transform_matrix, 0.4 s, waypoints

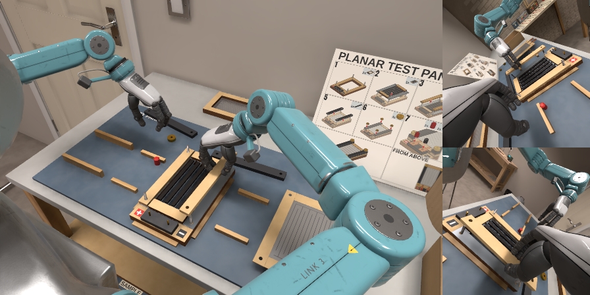R 514 -67 88, 0 0 -100, -1 100 0, 20, tips 16 30 124, 21 65 125, 4 64 125. L 552 156 112, 0 0 -100, -17 99 0, 33, tips 15 -23 124, 21 -71 125, 4 -71 125. Base. Camera 64 -313 614, 66 35 -67, 47 -88 0
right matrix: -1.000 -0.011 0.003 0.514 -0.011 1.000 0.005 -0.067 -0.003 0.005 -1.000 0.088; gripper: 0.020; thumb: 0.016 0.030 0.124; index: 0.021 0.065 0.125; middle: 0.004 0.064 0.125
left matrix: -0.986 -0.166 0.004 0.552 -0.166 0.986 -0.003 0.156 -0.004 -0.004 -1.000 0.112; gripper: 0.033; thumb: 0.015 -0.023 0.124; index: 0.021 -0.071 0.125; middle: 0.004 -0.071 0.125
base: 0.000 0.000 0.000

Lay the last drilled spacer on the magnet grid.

right matrix: -1.000 -0.010 0.006 0.514 -0.010 1.000 0.001 -0.067 -0.006 0.001 -1.000 0.084; gripper: 0.006; thumb: 0.018 0.045 0.119; index: 0.020 0.056 0.123; middle: 0.004 0.059 0.123
left matrix: -0.986 -0.166 0.004 0.552 -0.166 0.986 -0.003 0.155 -0.004 -0.004 -1.000 0.112
base: 0.000 -0.001 0.000
